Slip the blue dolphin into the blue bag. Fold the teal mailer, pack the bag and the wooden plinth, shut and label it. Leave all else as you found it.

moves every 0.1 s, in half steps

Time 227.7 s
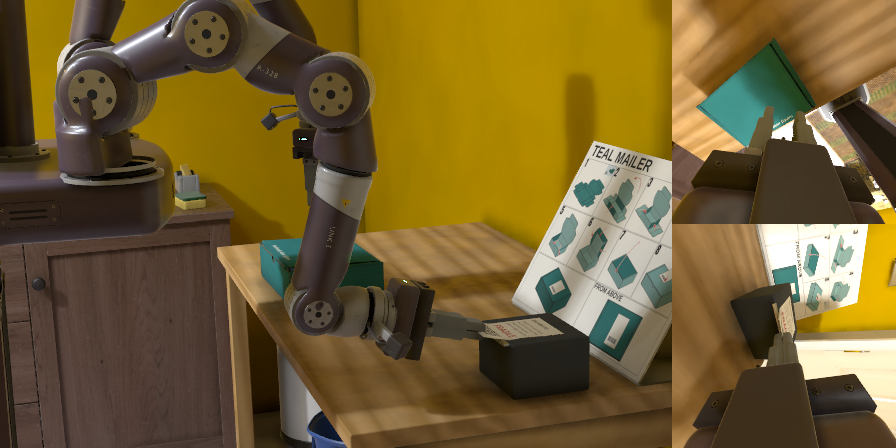C512 R544614607594526524525404507000e493531590 L491592722501600500449500414030e444479707

R481474494
R473454492
R473442492
R473428492
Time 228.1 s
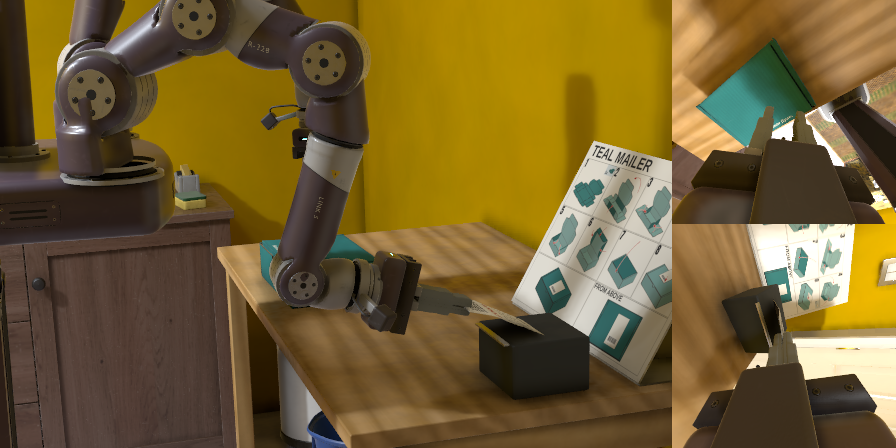C512 R539604606593528523527404506000e492521588 L491592722501600500449500414030e444479707

R477420491
R485446494
hold
R497500497
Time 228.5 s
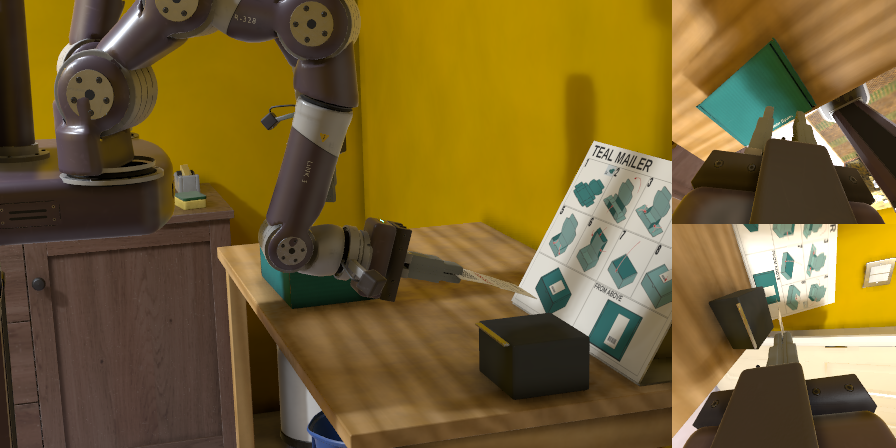C512 R537594605593528524527404506000e489510587 L491592722501600500449500414030e444479707

hold
hold
B499504498
B497512494
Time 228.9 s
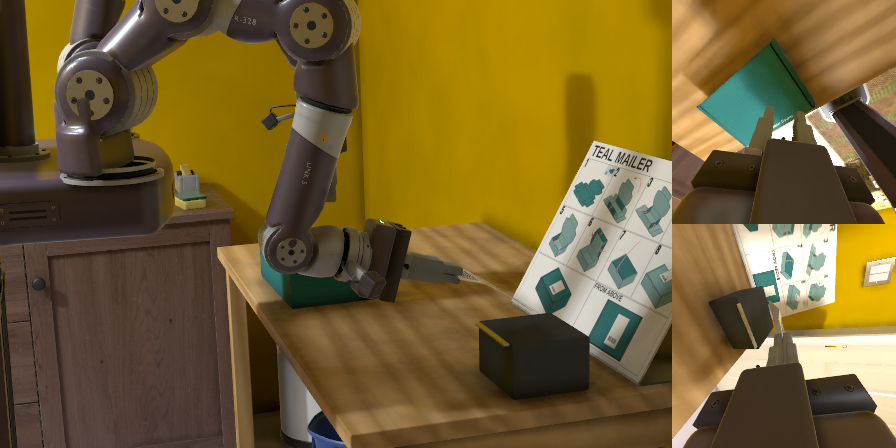C512 R536595605593528523527404506000e488510587 L491592722501600500449501414030e444479707

B494521490
B492529487
B490537483
B489544480
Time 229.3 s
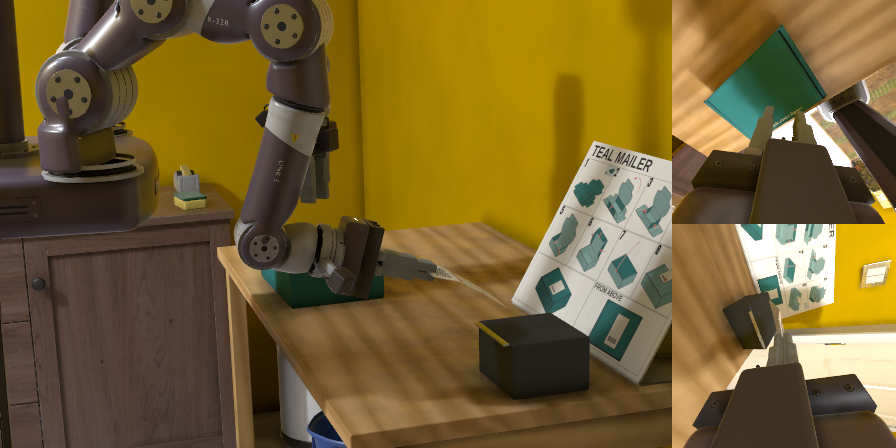C512 R527594611594527519527404505000e480510595 L487592730501600500445501417030e441480716

B487550477
B485556474
B484561472
B483564470
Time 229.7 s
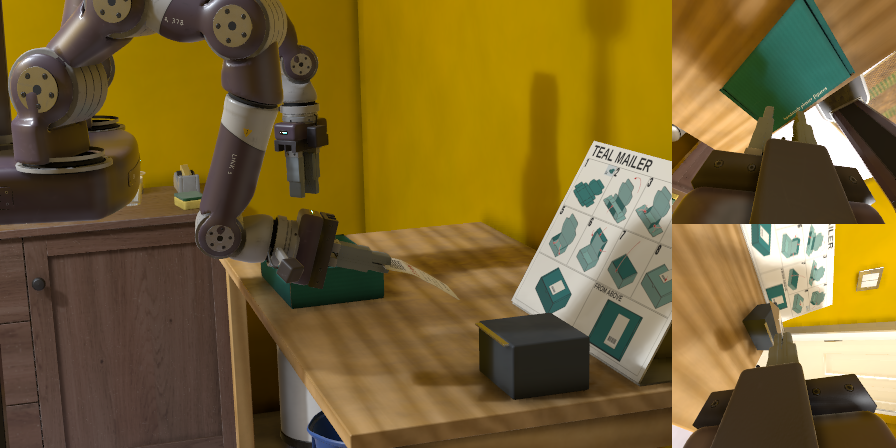C512 R513594624595527512527404503000e465510611 L482592745501600500439501421030e435480735

B483566469
R498502500 B482568469
B482568469
B483567469
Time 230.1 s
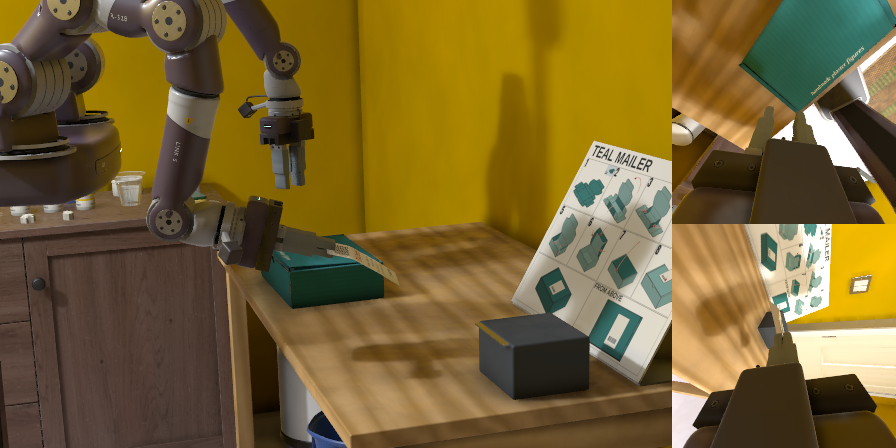C512 R495593642596527502527404501000e448511631 L476592766501600499432500427030e431480757

B484565470
B485562471
B486557473
B487552476
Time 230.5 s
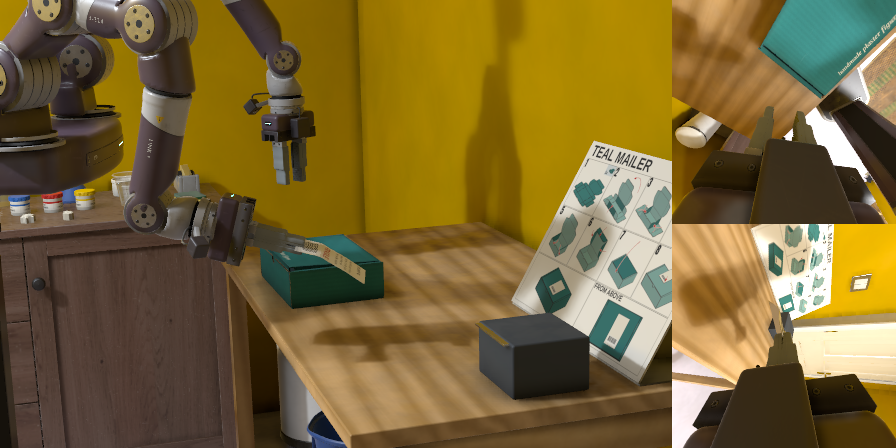C512 R484594656596528494527404498000e434511650 L476592781501600500425500433030e429481777

B488546479
B489539482
B491531486
B494523489
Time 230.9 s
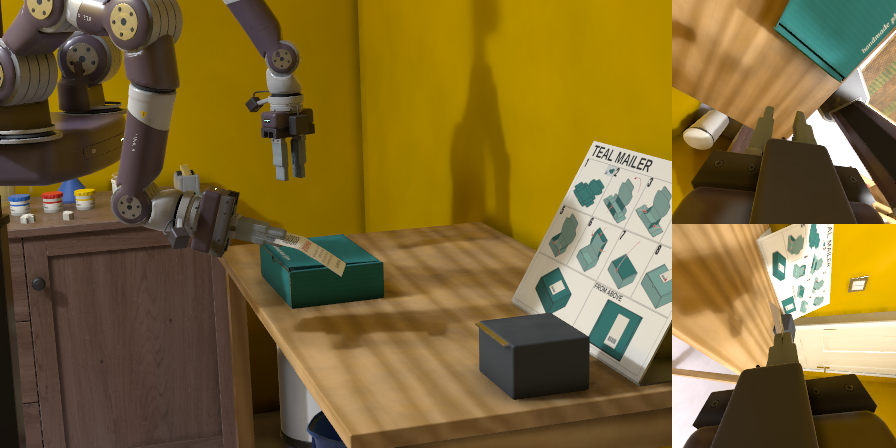C512 R478594667595528490528404497000e426511663 L475593792500600499422500437030e427481790

B496514493
B498506497
hold
hold
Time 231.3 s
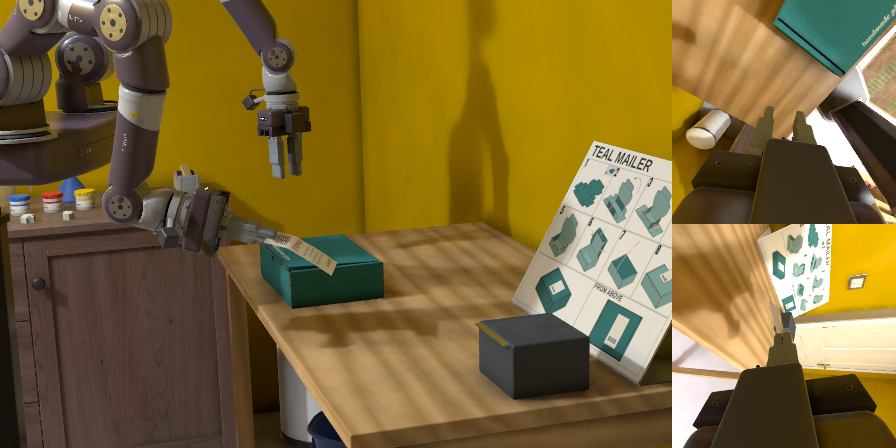C512 R475594667596527489527404496000e424511666 L474592792501600500422501438030e427480794

hold
hold
hold
hold
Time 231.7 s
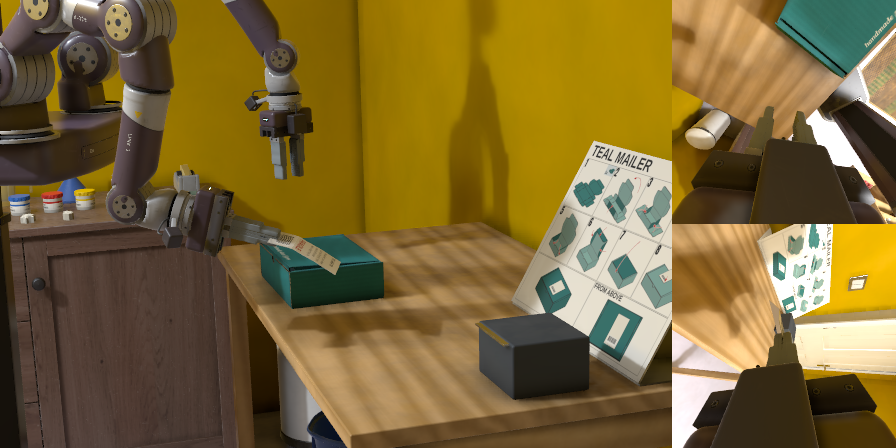C512 R475594668595528489527404496000e424511666 L474592792501600500422500438030e427481794

hold
hold
R502504542500492500500 L501504486500484500500
R507508586500486500500 L506508475500468500500
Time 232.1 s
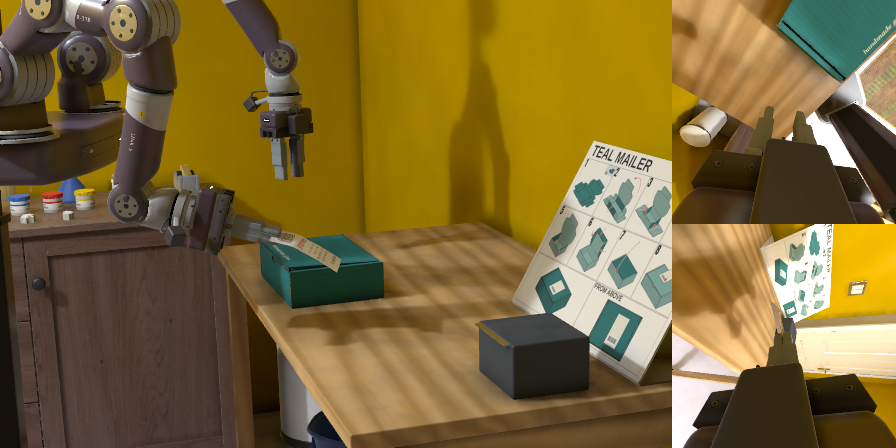C512 R476595674596528492527404498000e425511669 L475593791501600500427500432030e427481793

R509510604500484500500 L508512471500462500500
R509512606500482500500 L508512471500460500500
R509512604500482498500 L507510469500460500500
R509512602500482498500 L507508469500462498500
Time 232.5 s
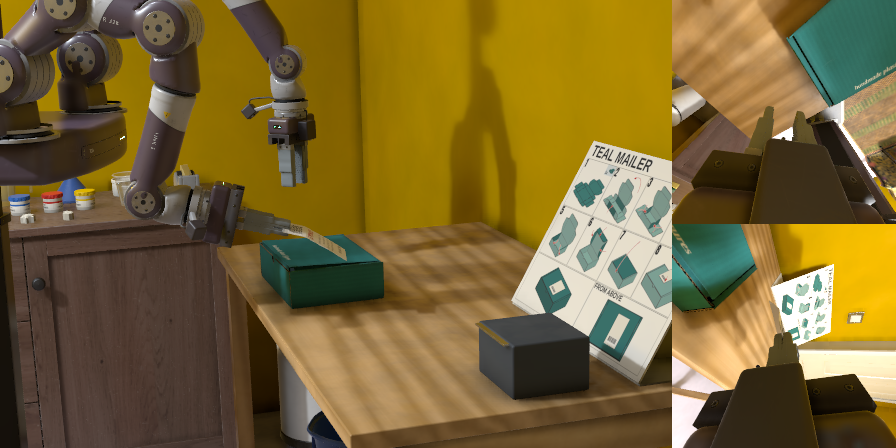C512 R479597697596527504527404501000e433514687 L478595785500600500450500413030e430483790

R509512602500482500500 L507510469500462498500
R509510602500482500500 L507510469498462500500
R509510602500482500500 L507510469498462500500
R509510604500482500500 L509510469500462500500
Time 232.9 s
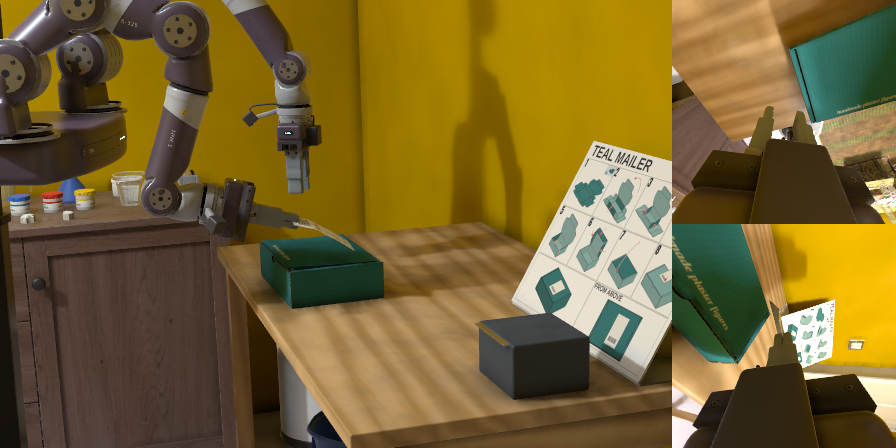C512 R481599720595527516527404505000e435516706 L480597779500600500477500403030e432486786

R509510604500482500500 L510510471500462500500
R508510596500482502500 L508510471500462498500
R503506558502488500500 L506510471500462498500
R498502518 L507510469498462500500
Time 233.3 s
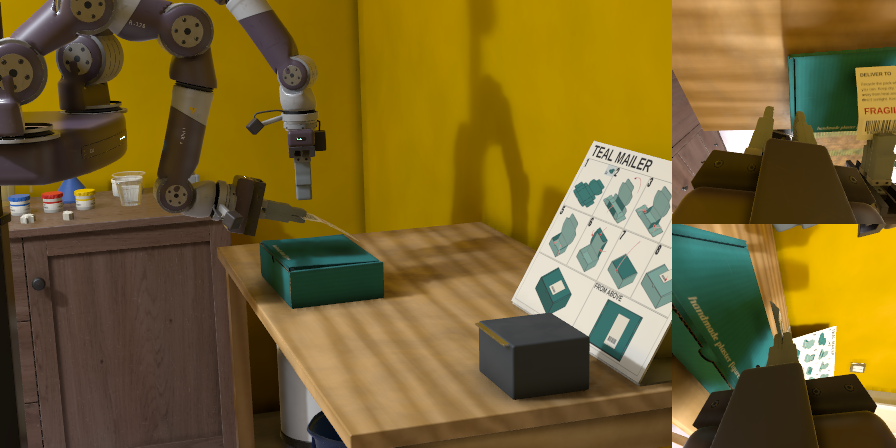C512 R483600736593527525526404507000e434516720 L482599773500600500506500400030e434489783

R498500498500498500500 L507510469498462500500
L508508471500464500500
L502506482500478500500
R496502496 L499502492500492498500
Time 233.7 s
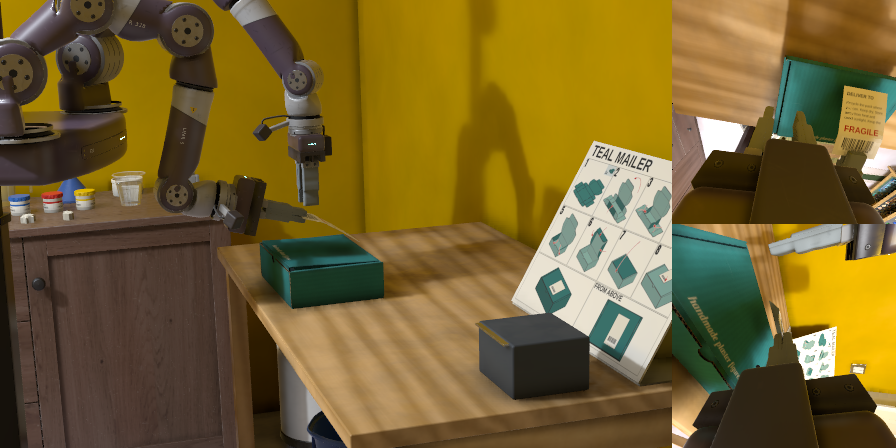C512 R483600736593527526526404507000e434516720 L484601768499600500527500404030e436492780

L498500498
hold
hold
hold
R500500496
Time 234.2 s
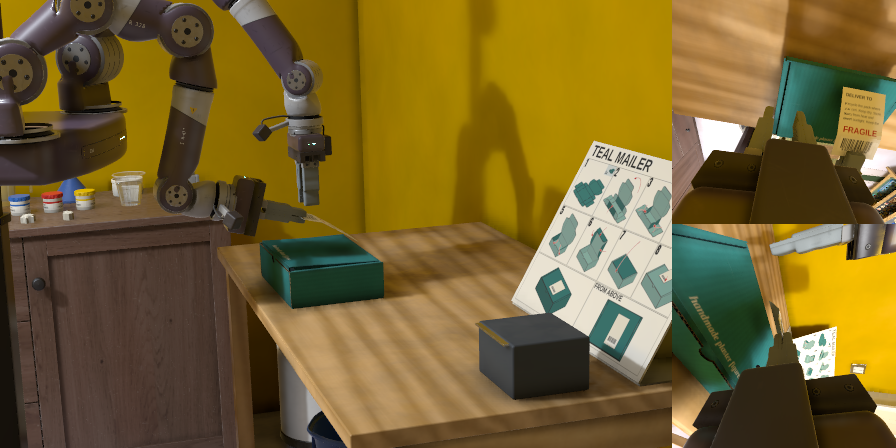C512 R483600736593527526526404507000e434516720 L484601768500600500527500404030e436492780

L496502498
hold
hold
hold
R496522496 L519508460
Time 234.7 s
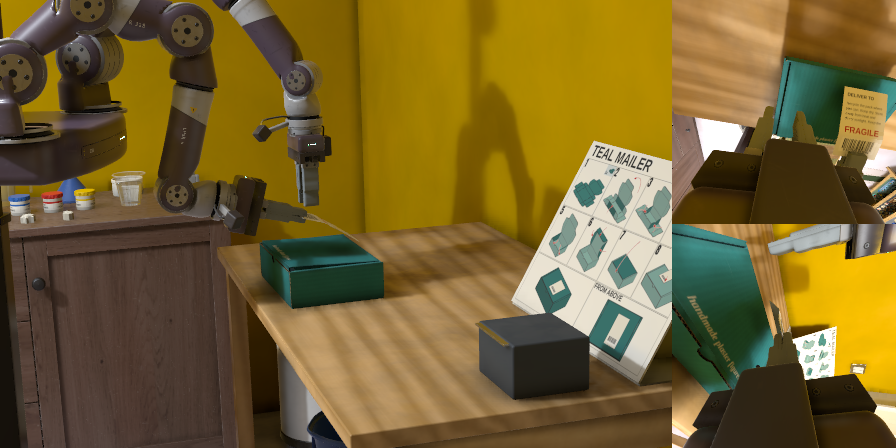C512 R483600736593527526526404507000e434516720 L484601768500600500527500404030e436492780

R494540495 L540516424
R493542493 L548522408
R494534495 L545520414
R490530497 L525512446
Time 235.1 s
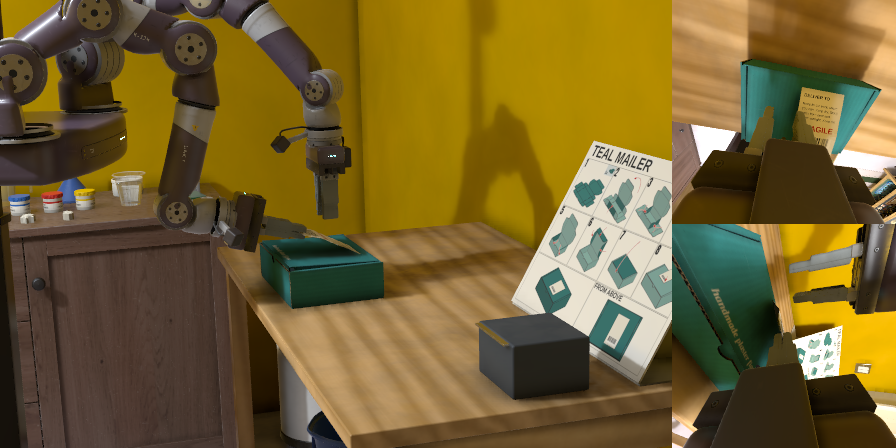C512 R483608735593527526526404507000e435524720 L494605752500600501527501404030e441503770

R488526497
R486526497
R488524497 L497502494
R492516495 L507522465
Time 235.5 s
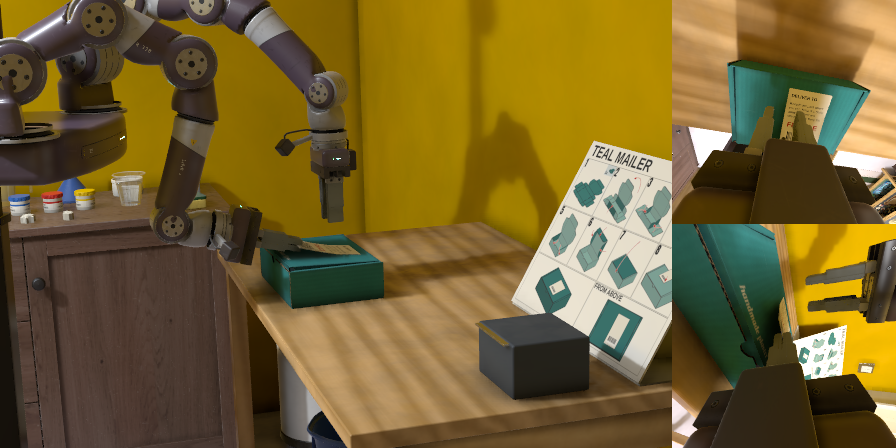C512 R480613735593527526526404508000e435530720 L495605749500600500527500404030e442505769

L513544439
L511554445
L505554465
L499538484
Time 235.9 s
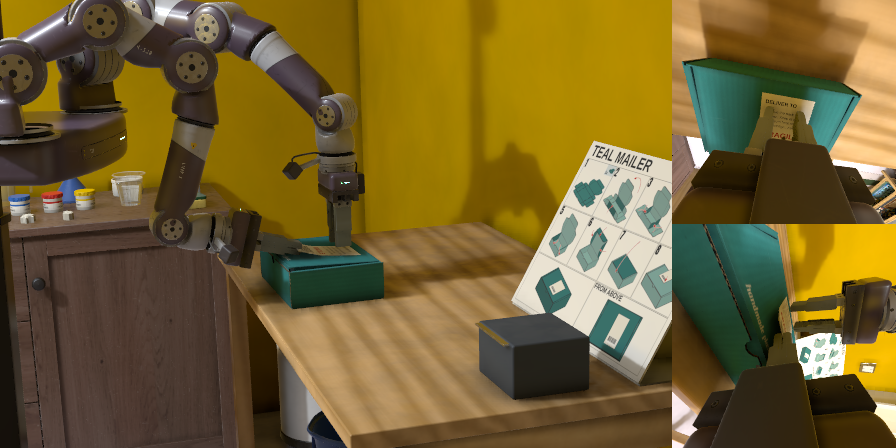C512 R480614735593527526526404507000e435531720 L498616739500600501527501404030e445518763

L496520496
L496514498
L496516498
L496514498
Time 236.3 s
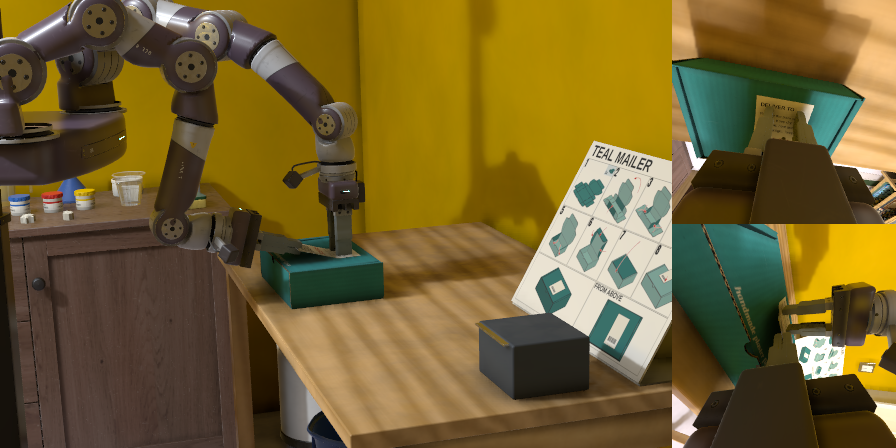C512 R480614735593527525526404508000e435531720 L498618738500600500526500404030e445521762

L496512500500500500500
hold
hold
R496502498500500500512
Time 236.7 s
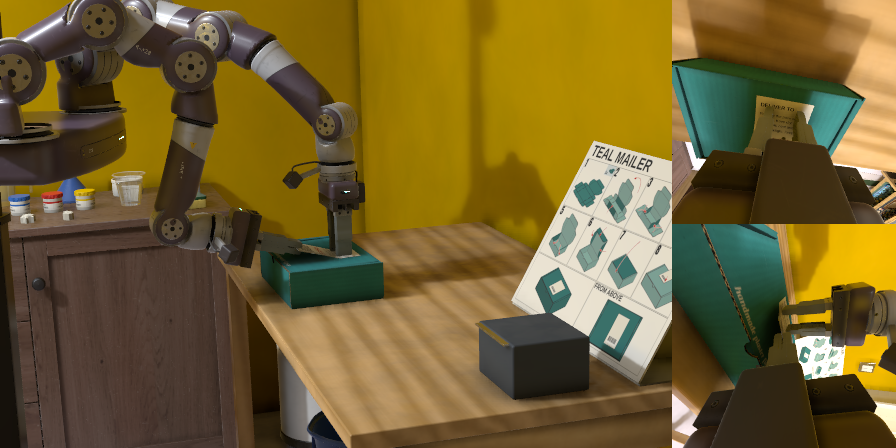C512 R480614735593527525526404508000e435531720 L498618738500600500526500404030e445521762

hold
hold
hold
R490500495
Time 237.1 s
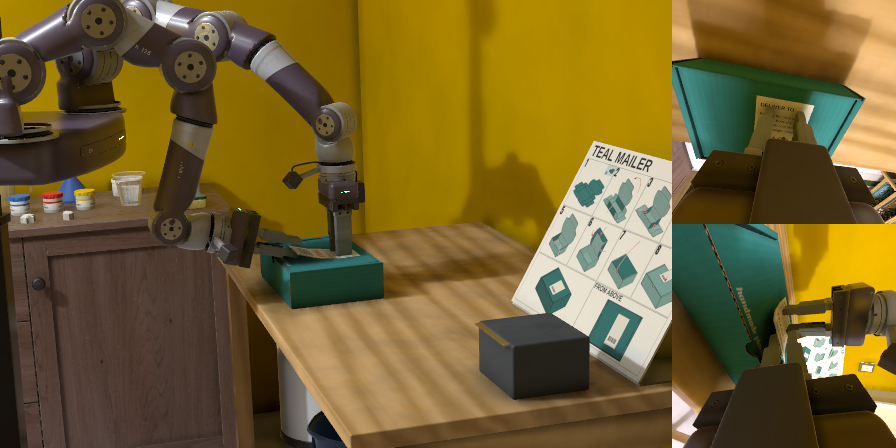C512 R480614735593527525526404508012e435531720 L498618738500600500526500404030e445521762

R471496490500500502500
R450494484499500508500
R434496482497500516500
R436512481494500523500e503480510 Le511528509
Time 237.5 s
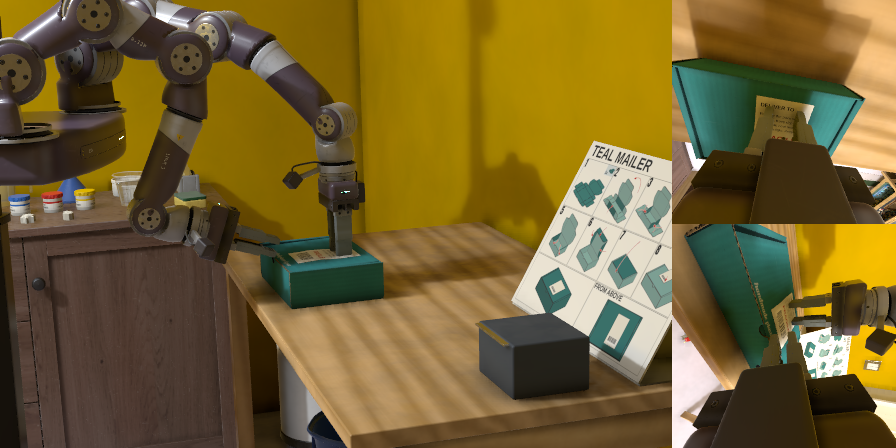C512 R468613732590536525535407509012e433528720 L498618738500600500526500404030e445521762

R455538486492500525500
R479558492494500525500
R500562496496500520500
R512548499495500514500
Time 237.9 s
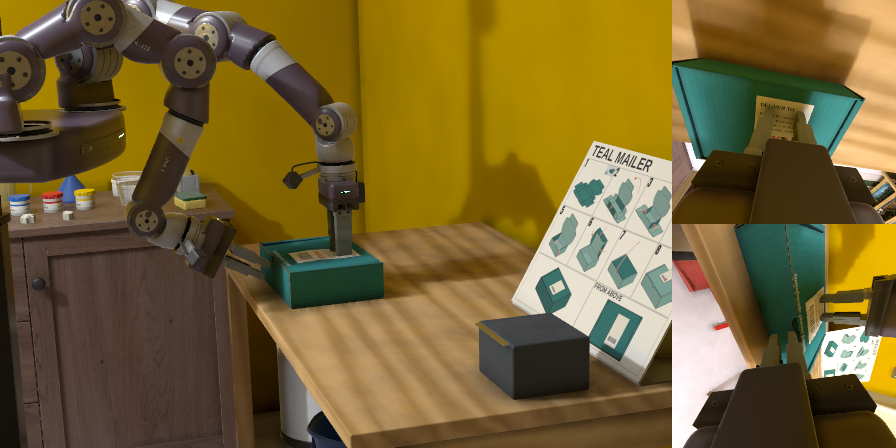C512 R465624731583551523549414513012e435529720 L498618738500600500526500404030e445521762

R516528503
R514512503
R506506499500500502500
hold
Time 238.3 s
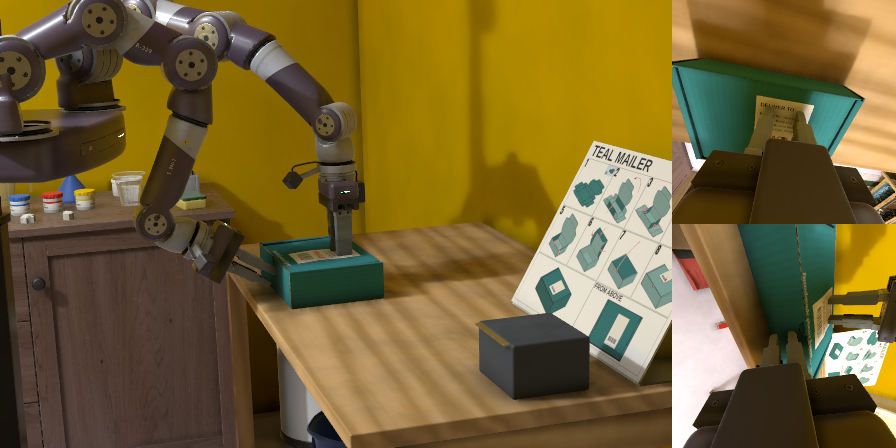C512 R468627732582553522551415514013e435530721 L498618738501600500526500404030e445521762

hold
L480510496
L467510491
L459510489
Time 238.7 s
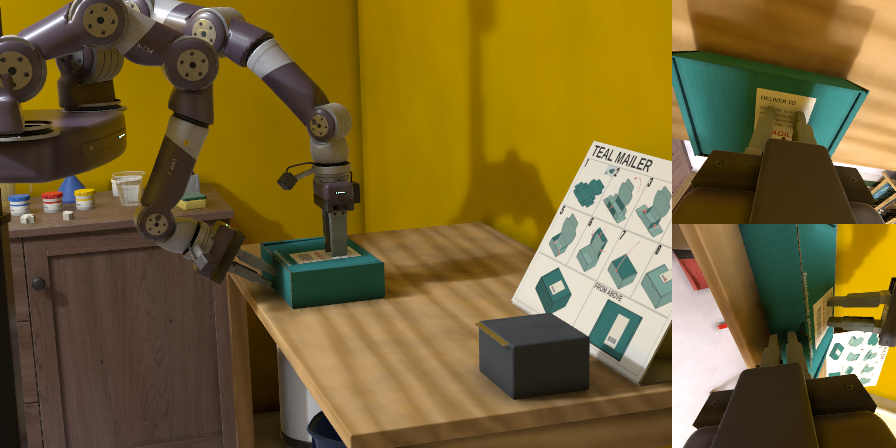C512 R468627732582553522551415514012e435530720 L495618737501600500526500404030e444519762

L455510488
L455510490
L455510490
L457510490
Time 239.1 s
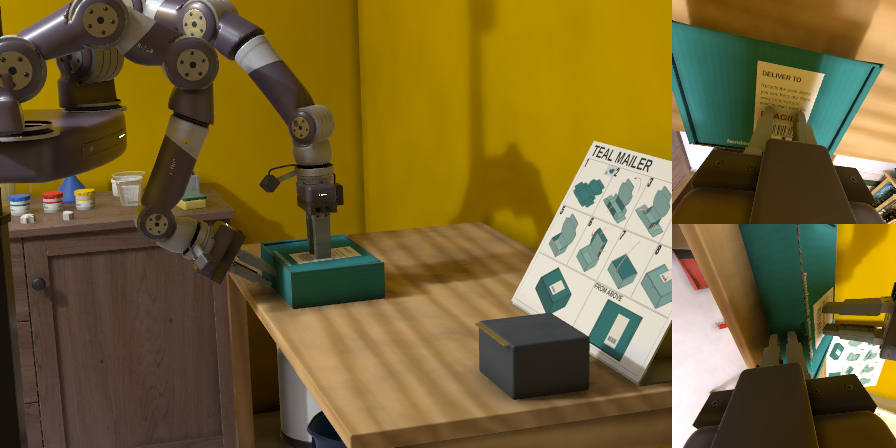C512 R468627732582553522551415514012e435530721 L488618735502600500526500404030e440515760

L457508490
L457508490
L457508490
L459508489
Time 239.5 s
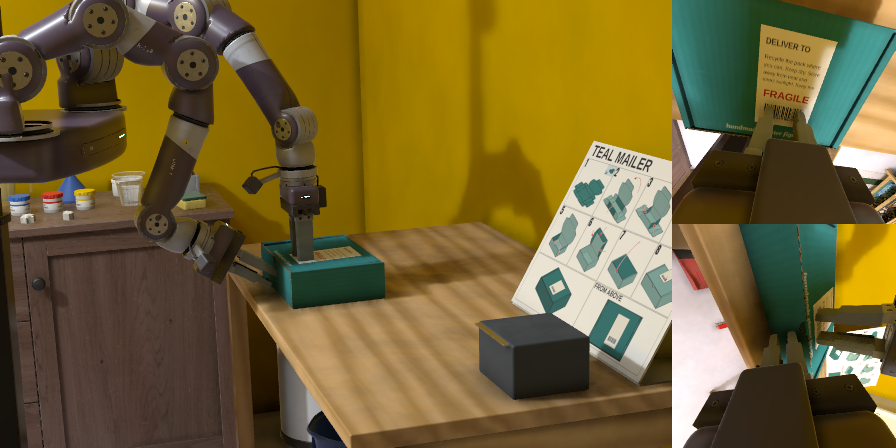C512 R468627732582553522551415514012e435530721 L480619733501600500526500404030e437511758

L461508489
L473506494
L488506497
L494506499
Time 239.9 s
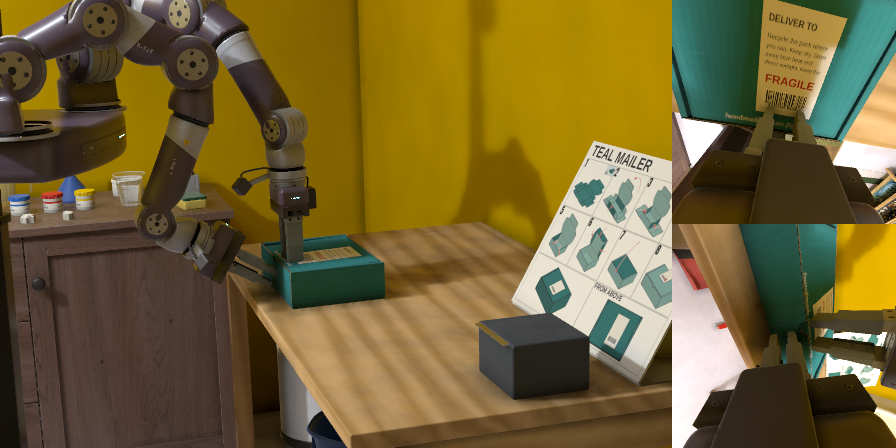C512 R468627732582553522551415514012e435530721 L477619732501600500526500404030e435510757

hold
R497496494 L494500499
R488474477 L494468504
R478448456 L493432513500500500504
R487432441 L487430539
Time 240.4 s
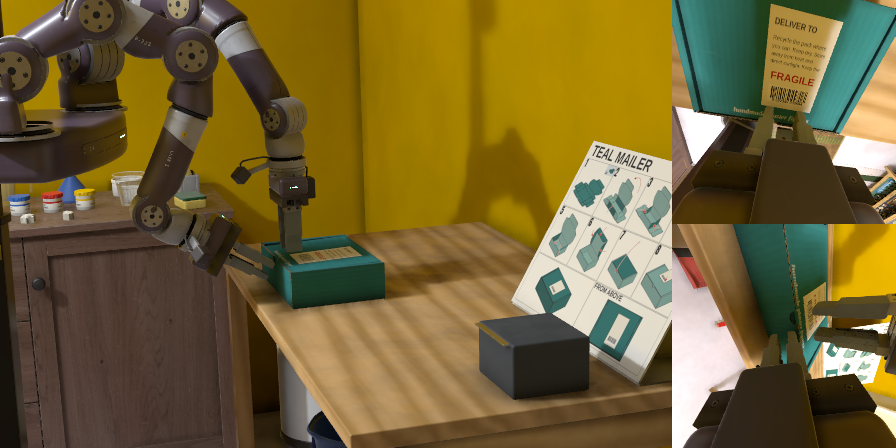C512 R466621727582553522551415514012e436524715 L476612734500600500526500404031e433504759

R504426431 L482448568500500500515
R520434424 L479462586
R527444417500500500528 L478468592500500502513
R534456409 L478468594
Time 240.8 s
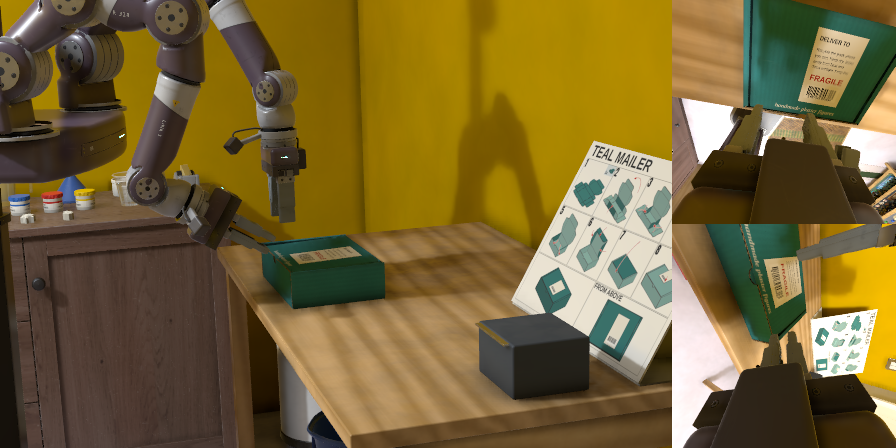C512 R470606712582553522551415514024e434508695 L472603751500600499526499404059e430491770

R538464406500500500540 L476468594502500500513
R540466406500500500540 L476468594
R535468413500500500530 L476468594502500500521
R519480442 L476468594
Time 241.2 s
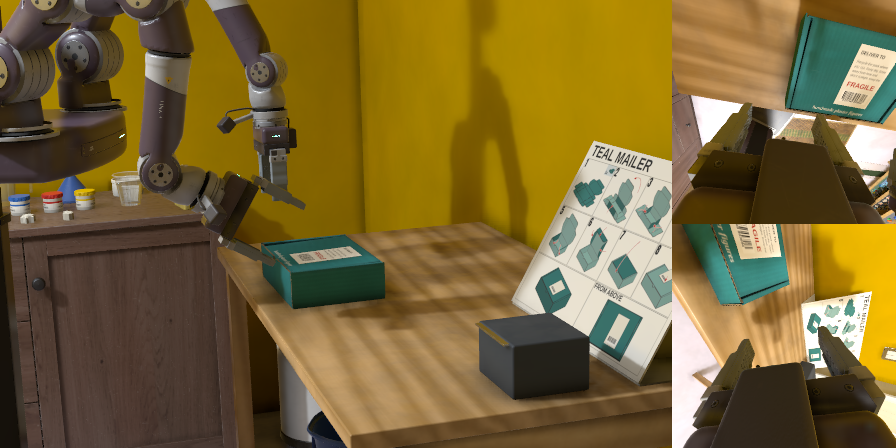C512 R479598693582553523551415514094e428499677 L467596772500600499526499404093e425482782

R506494477 L477472588
L485482558
hold
hold
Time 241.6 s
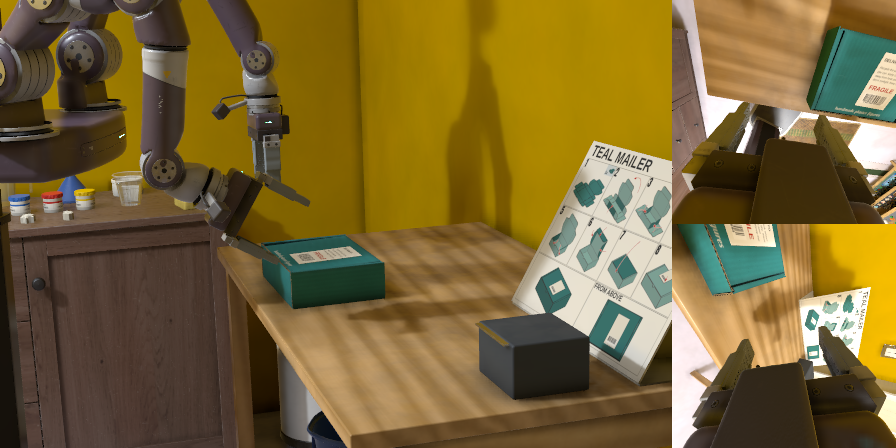C512 R480597691582553522551415514094e427498675 L464592784500600499526499404093e422477789

hold
L498498498502500500500
hold
R496502500
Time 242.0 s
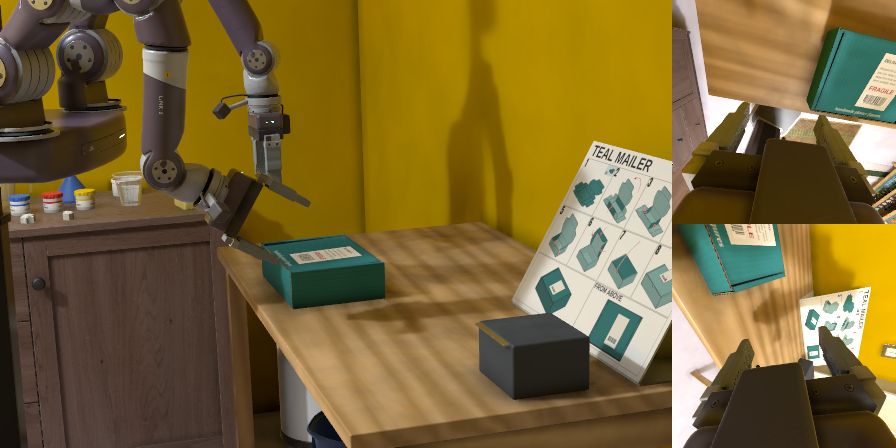C512 R480597691582553522551415514094e427498675 L465592784500600500526500404093e422477789

hold
hold
hold
hold
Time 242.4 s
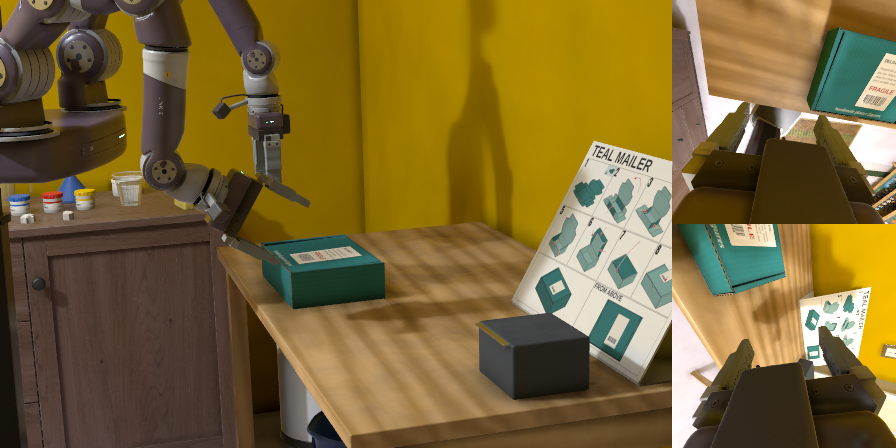C512 R480597691582553522551415514094e427498676 L465592784500600500526500404093e422477789

hold
hold
hold
hold
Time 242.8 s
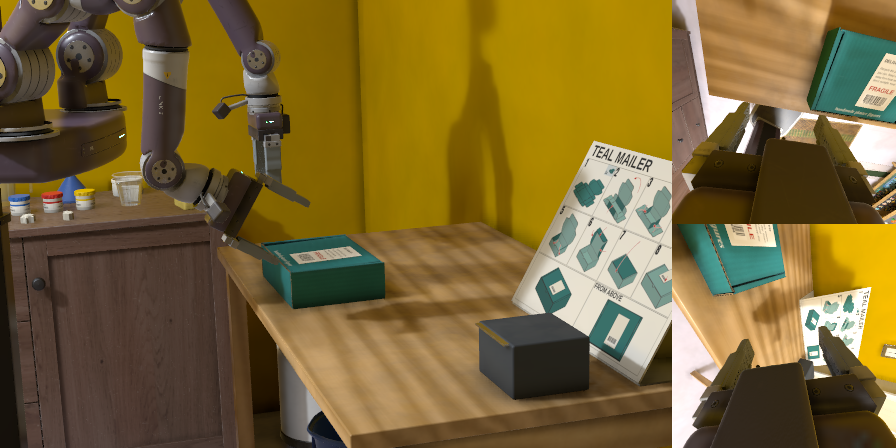C512 R480597691582553522551415514094e427498676 L465592784500600500526500404093e422477789

done
